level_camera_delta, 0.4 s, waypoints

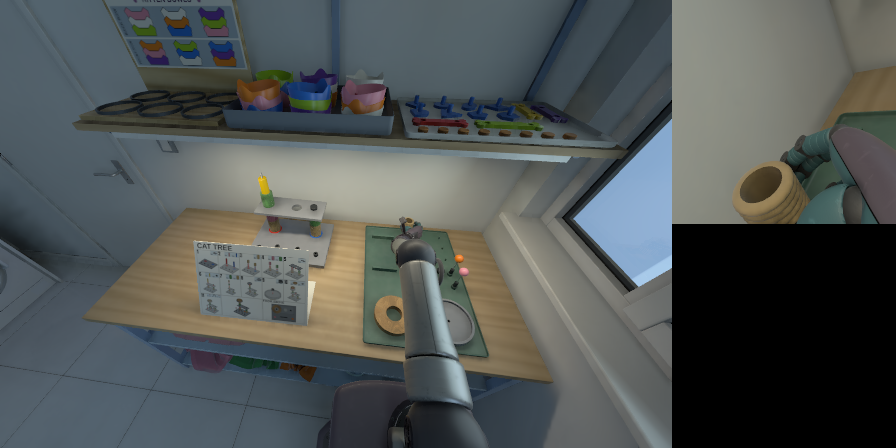R 364 784 814, -7 45 89, 99 -6 11, 45, tips 14 17 124, 23 77 125, 7 76 125, -10 42 56, -22 42 51. Base. Camera 861, 0 69 72, 100 0 0

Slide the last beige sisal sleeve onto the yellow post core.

R441392493490486497485t502522495i500491499m500490497r500501499l501500500 B500500500
